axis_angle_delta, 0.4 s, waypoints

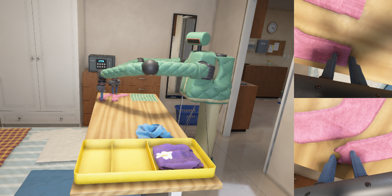R 839 -123 26, 0 0 -100, 80 60 0, 32. L 949 88 26, 0 0 -100, -6 100 0, 28. Base. Camera 855 1827 546, -17 -95 -28, -99 16 7

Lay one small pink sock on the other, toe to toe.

right position: -0.1 0.0 -1.3; rotation: -0.30 -0.95 0.00 0.2
left position: -0.1 0.0 -1.1; rotation: -0.10 -0.98 -0.15 0.2
base: 0.0 0.1 0.0
